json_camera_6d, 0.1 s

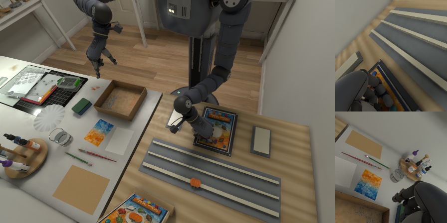R -286 -197 727, 11 55 83, -60 70 -39, 65, tips 15 -8 124, 15 99 126, 6 44 74, -10 40 66, -21 39 59. L 164 133 738, 13 56 82, -83 -39 40, 2, tips 17 -34 106, 19 -57 108, 6 -45 64, -10 -42 58, -22 -41 52. Base. Camera 705, -11 -55 -83
{"right": {"position": [-0.286, -0.197, 0.727], "rotation": [0.792, 0.457, -0.405, -0.601, 0.700, -0.385], "gripper": 0.065, "thumb": [0.015, -0.008, 0.124], "index": [0.015, 0.099, 0.126], "middle": [0.006, 0.044, 0.074], "ring": [-0.010, 0.040, 0.066], "little": [-0.021, 0.039, 0.059]}, "left": {"position": [0.164, 0.133, 0.738], "rotation": [-0.541, 0.734, -0.411, -0.831, -0.390, 0.398], "gripper": 0.002, "thumb": [0.017, -0.034, 0.106], "index": [0.019, -0.057, 0.108], "middle": [0.006, -0.045, 0.064], "ring": [-0.010, -0.042, 0.058], "little": [-0.022, -0.041, 0.052]}, "base": [0.000, 0.000, 0.000]}

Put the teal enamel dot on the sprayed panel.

{"right": {"position": [-0.286, -0.197, 0.726], "rotation": [0.792, 0.457, -0.405, -0.601, 0.701, -0.385], "gripper": 0.065, "thumb": [0.015, -0.008, 0.124], "index": [0.015, 0.103, 0.124], "middle": [0.006, 0.044, 0.074], "ring": [-0.010, 0.040, 0.065], "little": [-0.021, 0.039, 0.059]}, "left": {"position": [0.164, 0.134, 0.738], "rotation": [-0.547, 0.731, -0.407, -0.826, -0.395, 0.401], "gripper": 0.002, "thumb": [0.017, -0.033, 0.106], "index": [0.019, -0.058, 0.108], "middle": [0.006, -0.044, 0.065], "ring": [-0.010, -0.042, 0.057], "little": [-0.021, -0.041, 0.053]}, "base": [0.000, 0.000, 0.000]}
